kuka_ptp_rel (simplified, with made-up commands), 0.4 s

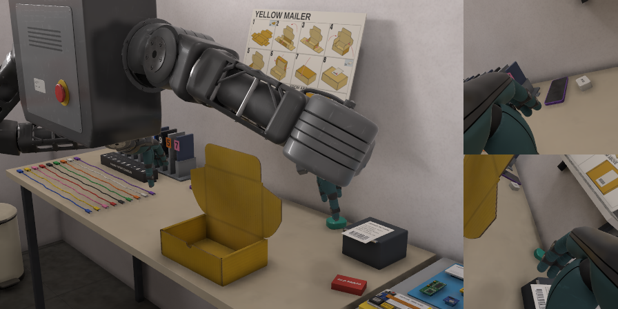R joints -15 78 -12 128 -114 30 163, 415 -268 960, 23 2 -97, 58 80 15, 66, tips 15 7 124, 21 87 125, 4 87 125, -13 88 122. L joints -43 33 -8 142 -30 -65 79, 332 304 915, 31 2 -95, -78 -56 -27, 94, tips 15 8 124, 21 -102 126, 4 -101 125, -13 -102 121. Torso joints 439. Base. Camera -525 -1048 1440, 62 73 -29, 76 -65 -1

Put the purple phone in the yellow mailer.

R: PTP_REL {A1 -0.05, A2 -0.05, A3 -0.04, A4 -0.01, A5 -0.09, A6 -0.03, A7 0.01}
L: PTP_REL {A1 18.38, A2 -3.58, A3 5.34, A4 -9.41, A5 12.52, A6 -12.14, A7 -2.90}
L: GRIP(94.2)
